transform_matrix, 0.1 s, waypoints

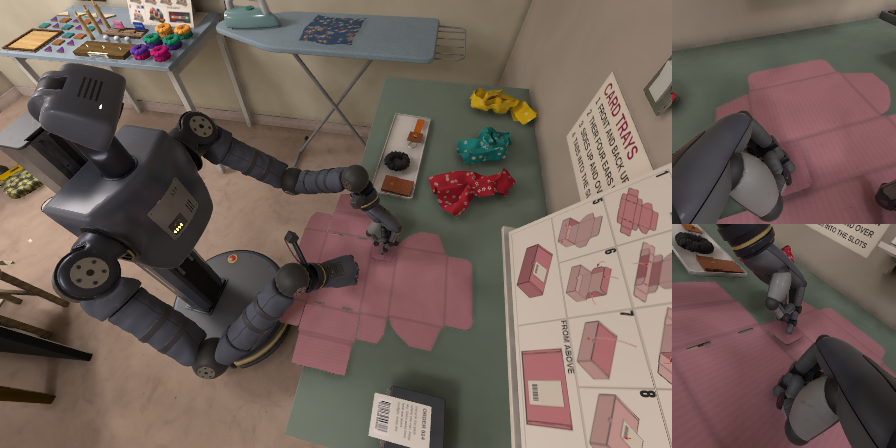R 555 17 815, -2 31 -95, 85 51 15, 0, tips 21 44 80, 17 47 124, 6 44 74, -10 40 66, -22 39 60. L 648 98 820, -1 -52 -86, -100 -8 5, 0, tips 21 -44 80, 18 -45 123, 6 -43 74, -10 -40 66, -22 -39 60. Base. Camera 678 -343 1605, -19 53 -83, 96 27 -6
right matrix: -0.527 0.850 -0.018 0.555 0.805 0.506 0.309 0.017 0.272 0.149 -0.951 0.815; gripper: 0.000; thumb: 0.021 0.044 0.080; index: 0.017 0.047 0.124; middle: 0.006 0.044 0.074; ring: -0.010 0.040 0.066; little: -0.022 0.039 0.060
left matrix: 0.091 -0.996 -0.005 0.648 -0.853 -0.075 -0.517 0.098 0.515 0.051 -0.856 0.820; gripper: 0.000; thumb: 0.021 -0.044 0.080; index: 0.018 -0.045 0.123; middle: 0.006 -0.043 0.074; ring: -0.010 -0.040 0.066; little: -0.022 -0.039 0.060
base: 0.000 0.000 0.000

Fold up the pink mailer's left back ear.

right matrix: -0.524 0.851 -0.027 0.556 0.807 0.507 0.303 0.017 0.272 0.137 -0.953 0.806; index: 0.015 0.057 0.127; ring: -0.010 0.040 0.067
left matrix: 0.105 -0.994 -0.012 0.650 -0.846 -0.083 -0.527 0.113 0.523 0.066 -0.850 0.837; index: 0.018 -0.044 0.123; middle: 0.006 -0.043 0.075; ring: -0.010 -0.040 0.067
